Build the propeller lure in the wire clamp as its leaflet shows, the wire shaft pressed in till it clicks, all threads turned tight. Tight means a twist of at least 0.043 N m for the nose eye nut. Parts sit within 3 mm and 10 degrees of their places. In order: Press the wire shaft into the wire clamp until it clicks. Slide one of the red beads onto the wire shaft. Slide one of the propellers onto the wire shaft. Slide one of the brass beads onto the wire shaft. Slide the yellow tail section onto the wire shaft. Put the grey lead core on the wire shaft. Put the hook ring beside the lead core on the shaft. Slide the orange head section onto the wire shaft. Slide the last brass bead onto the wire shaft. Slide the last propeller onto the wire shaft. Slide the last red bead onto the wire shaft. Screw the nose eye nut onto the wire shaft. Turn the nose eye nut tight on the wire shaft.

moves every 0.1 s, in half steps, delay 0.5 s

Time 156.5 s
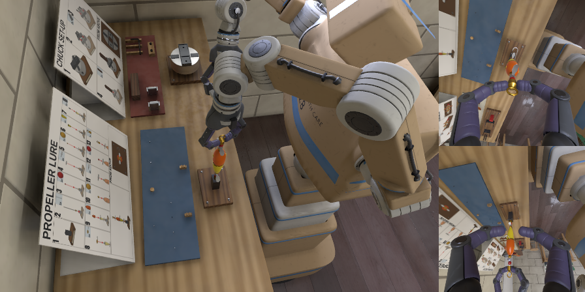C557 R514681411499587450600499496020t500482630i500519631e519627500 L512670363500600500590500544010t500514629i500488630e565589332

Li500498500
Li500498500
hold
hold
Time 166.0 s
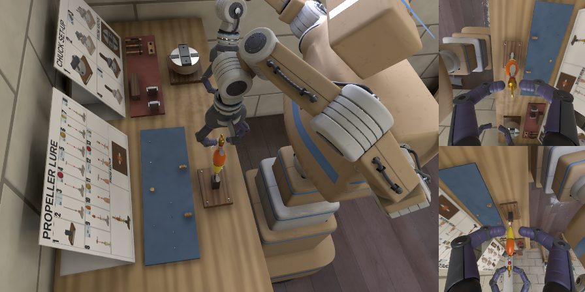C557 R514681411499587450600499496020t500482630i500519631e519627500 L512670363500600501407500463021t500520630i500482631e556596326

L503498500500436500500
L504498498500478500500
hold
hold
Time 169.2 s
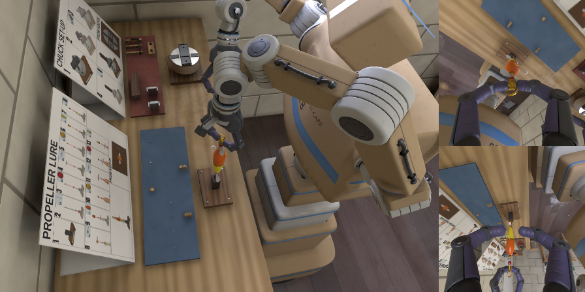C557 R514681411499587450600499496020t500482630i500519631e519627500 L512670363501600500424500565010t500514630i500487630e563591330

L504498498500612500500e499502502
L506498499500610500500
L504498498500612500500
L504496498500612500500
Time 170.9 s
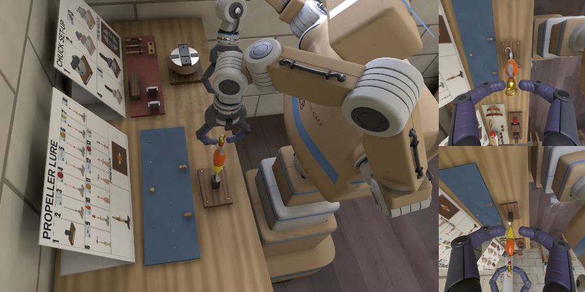C557 R514681411499587450600499496020t500482630i500519631e519627500 L512670363500600500598500518020t500519630i500482631e567589333

L502498497500394500500
L502498497498392499500
L504498498498392499500
L503498500499390502500
L503498500499394502500
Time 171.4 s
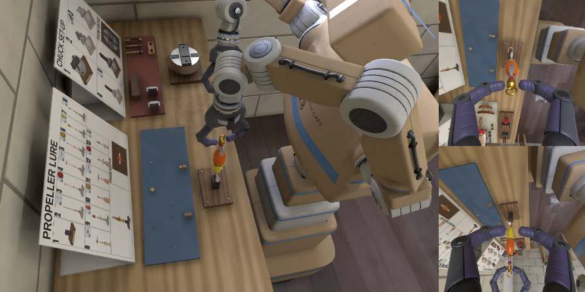C557 R514681411499587450600499496020t500482630i500519631e519627500 L512670364500600500591500541021t500519630i500481631e566589332

L504498498500392500500
L504498498500392500500
L504498498500390500500
L504500498498392499500
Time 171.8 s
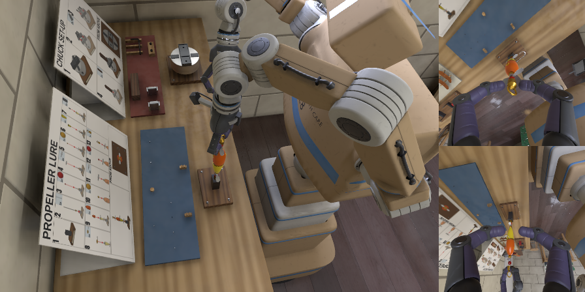C557 R514681411499587450600499496020t500482630i500519631e519627500 L512670363501600500534500594021t500519630i500481631e562591330

L503498500498392499500e489510505
L503498500500392500500e498502503
L504498498500392500500e499502502
L504498498500390500500e499502502
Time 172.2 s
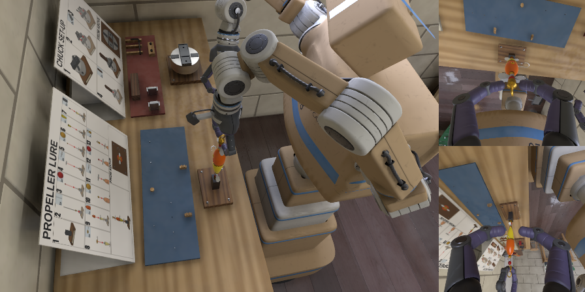C557 R514681411499587450600499496020t500482630i500519631e519627500 L512670363500600501465500594021t500519630i500481631e558594327

L504498498500390500500e499500504
L502498497500394500500e498502503
L502498497500392500500e498504503
L503498500500390500500e498502506
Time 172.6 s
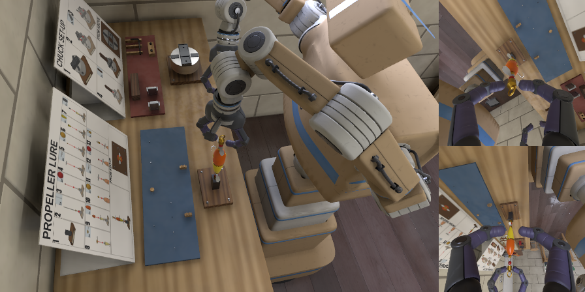C557 R514681411499587450600499496020t500482630i500519631e519627500 L512670364500600501405500530021t500519630i500481631e556596326

L503498500500392500500e498500506
L504498498500390500500e497502505
L504500498500416500500
L504498498500458500500
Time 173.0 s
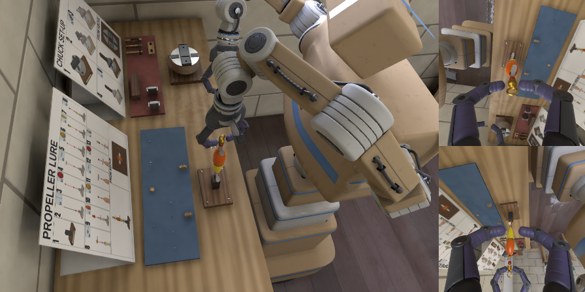C557 R514681411499587450600499496020t500482630i500519631e519627500 L512670363500600501412500452021t500519630i500481631e556596326

hold
hold
hold
Lt500495500i500505500
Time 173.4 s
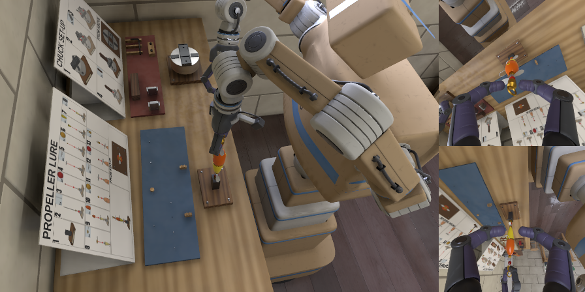C557 R514681411499587450600499496020t500482630i500519631e519627500 L512670363500600500475500403021t500519630i500481631e556596327

hold
Li500505500
Lt500497500i500505500
Lt500502500i500501499
Lt500500499i500503498
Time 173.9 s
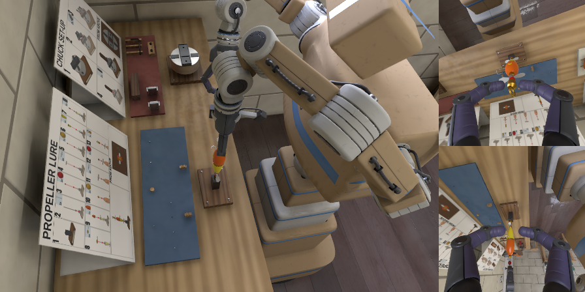C557 R514681411499587450600499496020t500482630i500519631e519627500 L512670363500600500493500400021t500519630i500481631e556597326

Lt500498498i500506496
Lt500496497i500507496
L502498497500524500500t500496498e507494505
L502498497500566500500t500495498i500507497
L504496498502594501500t500496499
L501496498502604501500
L501498498500606500500t500496498i500508497
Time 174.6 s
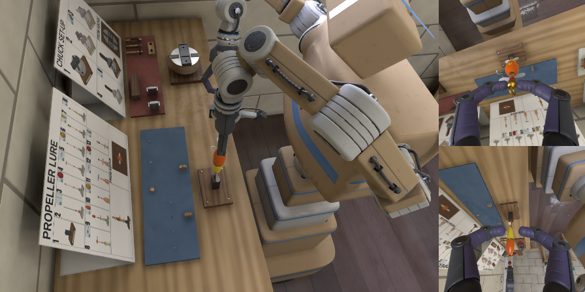C557 R514681411499587450600499496020t500482630i500519631e519627500 L512670363500600500493500400012t500515629i500486630e556597327

L503498500500608500500
L504498498502604501500
L502498497502606501500
L501498498500606500500
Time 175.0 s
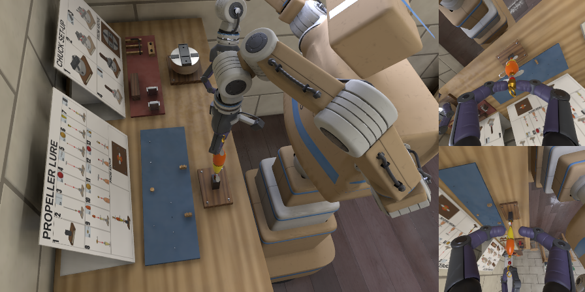C557 R514681411499587450600499496020t500482630i500519631e519627499 L512670363500600500453500412010t500514629i500487630e558595327

L503498500500606500500e505498511
L503498500500606500500
L501498498502608501500e496502502
L503498500502604501500e493504500
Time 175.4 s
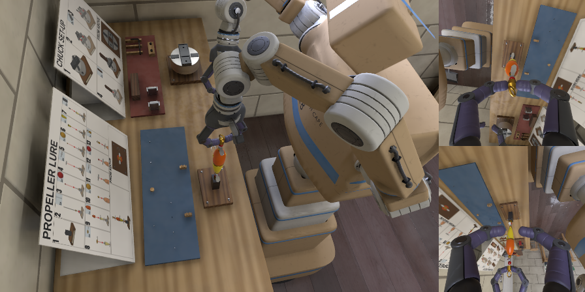C557 R514681411499587450600499496020t500482630i500519631e519627500 L512670363500600500407500462010t500514629i500488630e561592328

L503498500500606500500e494504501
L503498500500608500500e497504505
L503498500500606500500e496504502
L503498500502606501500e496504502
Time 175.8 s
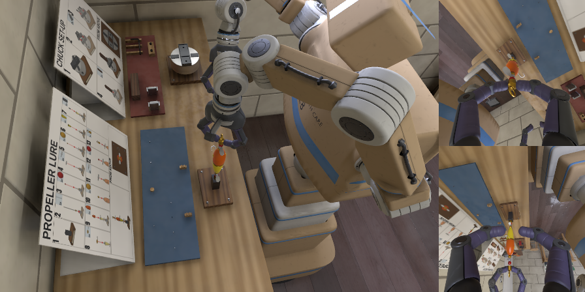C557 R514681411499587450600499496020t500482630i500519631e519627500 L512670363501600500413501549010t500514629i500488630e564591330

L503498500500606500500e498502503
L506498499500606500500e498502503
L506498499500606500500
L503498500500606500500e505498506
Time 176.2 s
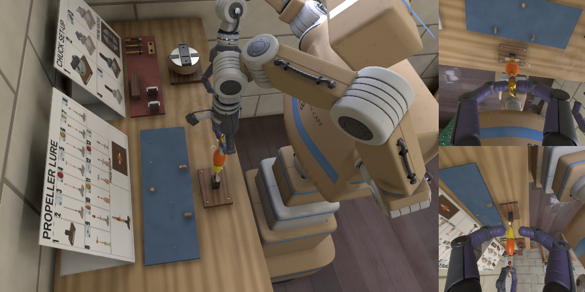C557 R514681411499587450600499496020t500482630i500519631e519627500 L512670363501600500473500596010t500514629i500487630e563591330

L504498498500608500500
L504498498500582500500t500498499i500504498
L504498498500542500500t500499500i500501500
Lt500502500i500498500
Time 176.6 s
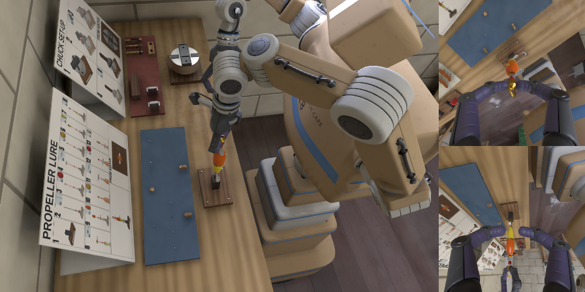C557 R514681411499587450600499496020t500482630i500519631e519627500 L512670363501600499550500587010t500514629i500487630e563591331

Lt500505500i500496500
Lt500505500i500496500
Lt500503500
Li500497500
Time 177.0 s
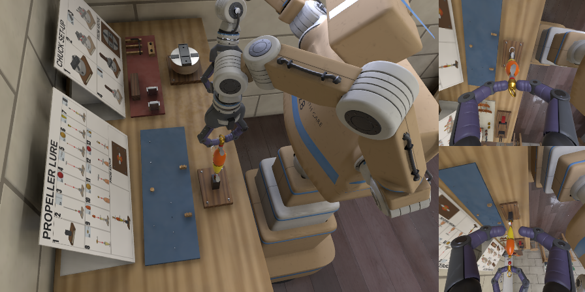C557 R514681411499587450600499496020t500482630i500519631e519627500 L512670364500600499595500532010t500514629i500487630e565590332

hold
Lt500500501
hold
hold
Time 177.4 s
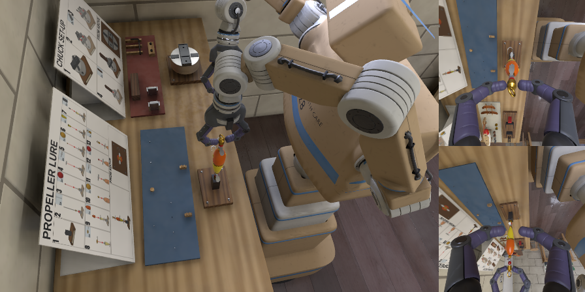C557 R514681411499587450600499496020t500482630i500519631e519627500 L512670364500600499596500527018t500518629i500484631e566589332

hold
L504496498500476500500
L504496498500432500500
L503498500502402501500
L503500500502392501500
L504498498500390500500
L502498497500392500500
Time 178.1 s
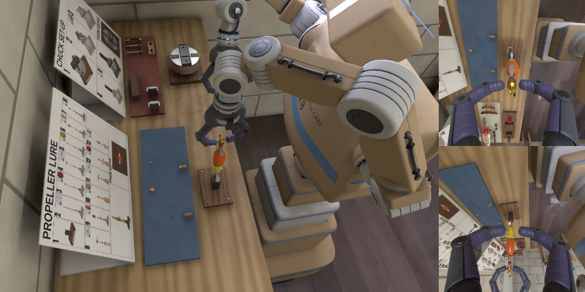C557 R514681411499587450600499496020t500482630i500519631e519627499 L512670364500600499596500527022t500519630i500481631e566589332

L504498498500390500500
L504498498498390499500
L503498500498392499500
L503500500500392500500
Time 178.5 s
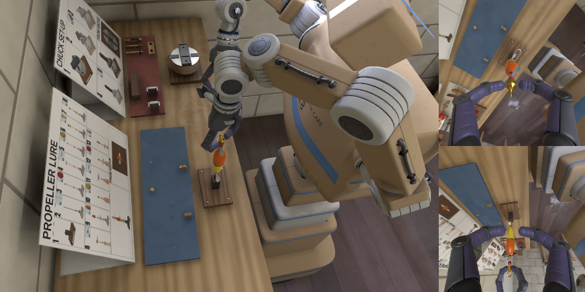C557 R514681411499587450600499496020t500482630i500519631e519627499 L512670364500600500561500579022t500519630i500481631e563591330

L504498498500392500500e486512495
L503498495500390500500e493506500
L504498498500390500500e495504504
L504500498500390500500e498502503
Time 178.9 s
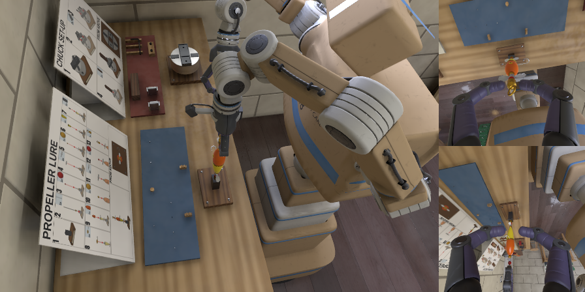C557 R514681411499587450600499496020t500482630i500519631e519627500 L512670363501600500484500599022t500519630i500481631e559594328

L503498500500390500500e501498506
L504498498500392500500e499498504
L504498498500392500500e497502505
L504498498500392500500e497504505
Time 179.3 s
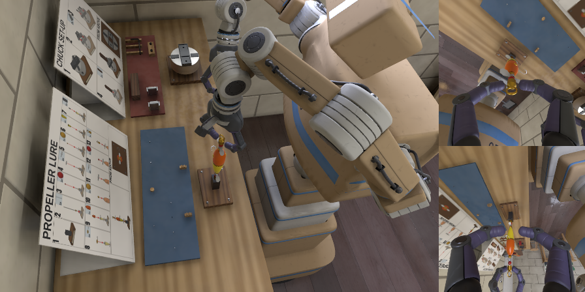C557 R514681411499587450600499496020t500482630i500519631e519627500 L512670363500600501418500557022t500519630i500481631e556596326

L503498500500390500500e497502505
L501498498500390500500e498500506
L502498497500390500500e498502503
L504498498500390500500e498504503
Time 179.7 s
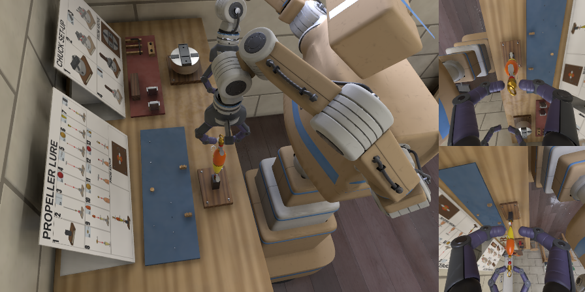C557 R514681411499587450600499496020t500482630i500519631e519627500 L512670364500600501402500478022t500519630i500481631e556596326

L504498498500416500500
L504498498500460500500
hold
hold
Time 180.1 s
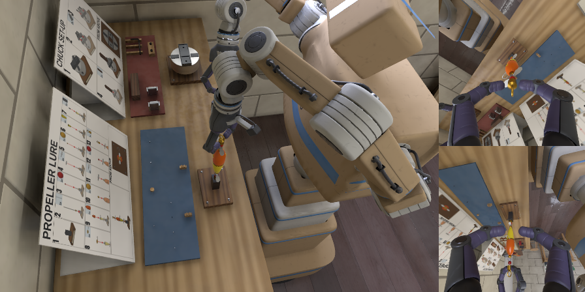C557 R514681411499587450600499496020t500482630i500519631e519627500 L512670364499600500449500414022t500519630i500481631e556596327

Lt500495500i500505500
hold
Lt500495500i500505500
Lt500497500i500505500
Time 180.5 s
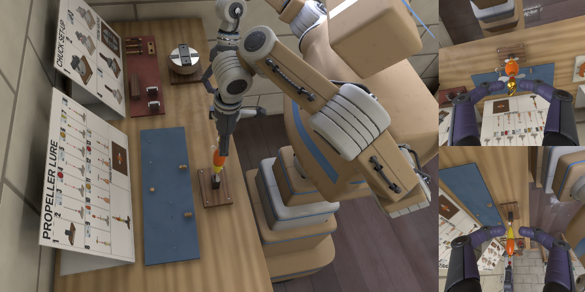C557 R514681411499587450600499496020t500482630i500519631e519627500 L512670363499600500505500400022t500519630i500481631e556597327

Lt500502500i500501500
Lt500500499i500503498
Lt500498497i500506496
Lt500495497i500508496
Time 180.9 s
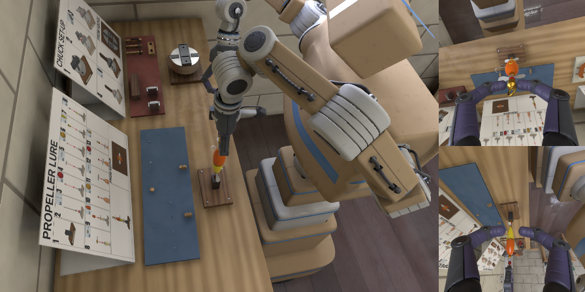C557 R514681411499587450600499496020t500482630i500519631e519627500 L512670363500600500505500400014t500515630i500485631e556597327

L504498498500506500500i500507496
L504498498500544500500t500495498i500508497e509492504
L504498498502584501500
L504496498502604501500
L502498497500606500500
L501498498500608500500
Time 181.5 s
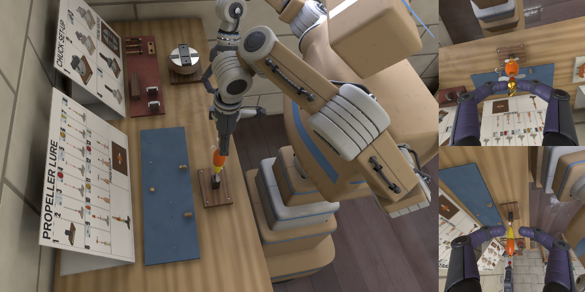C557 R514681411499587450600499496020t500482630i500519631e519627500 L512670363500600500505500400010t500515629i500487630e556597327

L503498500500608500500e518486513
L504498498500606500500
L504498498502606501500
L501498498502608501500e505498503
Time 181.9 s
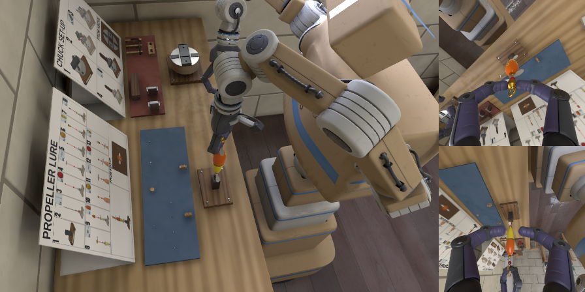C557 R514681411499587450600499496020t500482630i500519631e519627500 L512670363500600500446500416010t500514629i500488630e558594327

L502496497500608500500e498504503
L504498498500608500500
L503498500502608501500e498502503
L503498500502606501500e493506500
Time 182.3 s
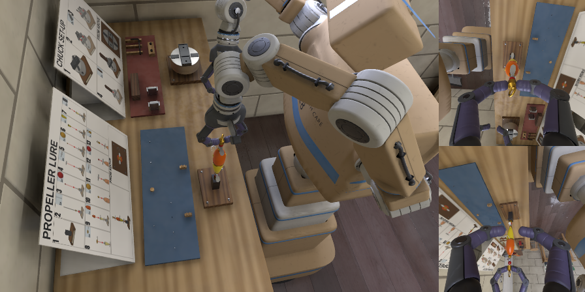C557 R514681411499587450600499496020t500482630i500519631e519627500 L512671363500600500402500480010t500514629i500488630e562591329

L504498498500608500500e493504503
L503498500500608500500e495502504
L503498500500602500500
L504498498500566500500
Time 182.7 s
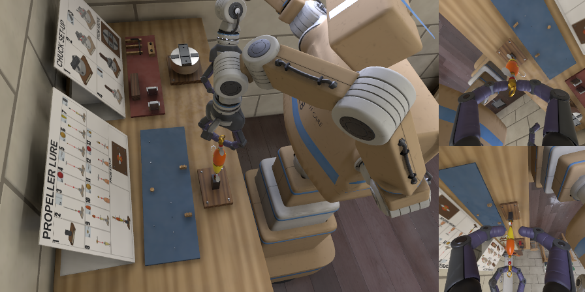C557 R514681411499587450600499496020t500482630i500519631e519627500 L512671363501600500418500557010t500514630i500488631e563591330

hold
hold
hold
Lt500492496i500513492
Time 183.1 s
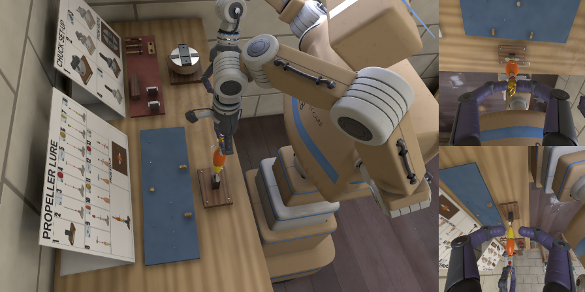C557 R514681411499587450600499496020t500482630i500519631e519627500 L512671363501600500482500598010t500514629i500487631e563591330

L503498500502504501500t500487492i500520486e492506497
L503498500502522501500t500486492i500522485e491508496
L503496500500542500500t500486491i500523484
L503496500500550500500e497502505
L503498500500552500500
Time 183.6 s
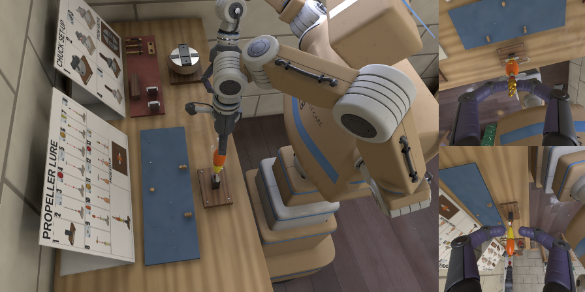C557 R514681411499587450600499496020t500482630i500519631e519627500 L512671363501600500502500600010t500514629i500488631e564590331

L504498498502554501500e496504499
L504496498502552501500
L503498500500544500500e496504502
L503498500500538500500
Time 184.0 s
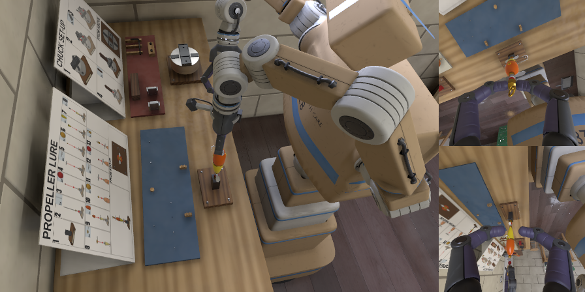C557 R514681411499587450600499496020t500482630i500519631e519627500 L512671363501600500518500598009t500513630i500487630e563591331

L503498500500536500500
L503498500500534500500
L504496498500534500500
L504498498500532500500
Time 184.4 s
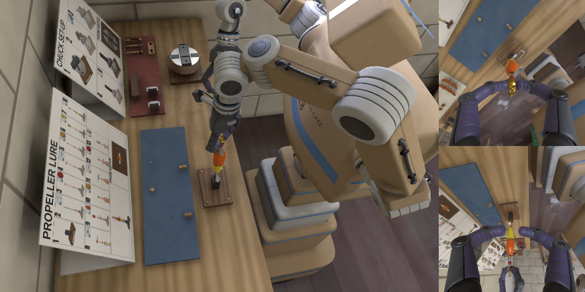C557 R514681411499587450600499496020t500482630i500519631e519627500 L512671363501600500557500582009t500513630i500487630e564591330

L503498500500520500500
hold
hold
Lt500489494i500519489
